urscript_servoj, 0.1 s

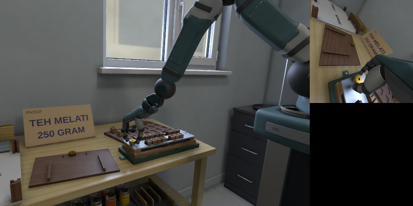R joints 56 39 118 -14 0, 369 -430 69, 0 0 -100, 56 -83 0, 17, tips 14 24 125, 16 68 125, 6 45 70. Torso joints 626. Base. Camera 724 212 365, -56 -80 -20, -82 57 5
servoj([0.9763, 0.6831, 2.0588, -0.2477, -0.0002])
rq_move(210)
set_thumb([0.014, 0.024, 0.125])
set_index([0.016, 0.068, 0.125])
set_middle([0.006, 0.045, 0.070])
set_torso([0.626])
set_base([0.000, 0.000, 0.0000])

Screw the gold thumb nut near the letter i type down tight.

servoj([0.9775, 0.6830, 2.0585, -0.2471, -0.0007])
rq_move(218)
set_thumb([0.001, 0.028, 0.125])
set_index([0.028, 0.065, 0.125])
set_middle([0.006, 0.045, 0.069])
set_base([0.000, 0.000, -0.0002])
